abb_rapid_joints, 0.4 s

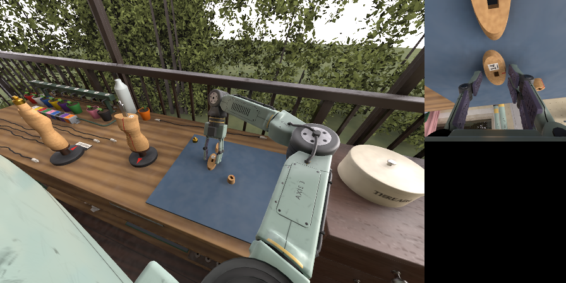R joints 9 101 -94 83 127 -105 -112, 599 275 34, -48 -15 -86, 16 -98 9, 48. Torso joints 568. Base. Camera 228 44 506, 64 40 -66, 53 -85 0
MoveAbsJ [9.2,101.2,-93.7,83.1,127.0,-104.5,-111.7], vmax, fine, tool0;
g_MoveTo 47.7;
Set_torso [567.9];
Set_base [0.0,0.0,0.0];

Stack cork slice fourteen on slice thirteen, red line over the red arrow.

MoveAbsJ [9.2,101.2,-93.7,83.2,127.1,-104.5,-111.6], vmax, fine, tool0;
g_MoveTo 32.7;
Set_base [0.1,0.1,0.0];
